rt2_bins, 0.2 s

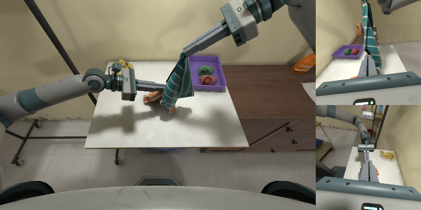R 505 -95 1182, 3 77 -64, 100 -4 0, 2. L 514 -17 999, 16 -93 -34, -99 -17 0, 3. Base. Head 0 56. Camera 126 0 1447, 56 0 -83, 0 -100 0

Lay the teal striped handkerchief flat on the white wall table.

0 128 125 126 128 128 128 255 128 132 128 128 128 128 247 128 128 128 128 128
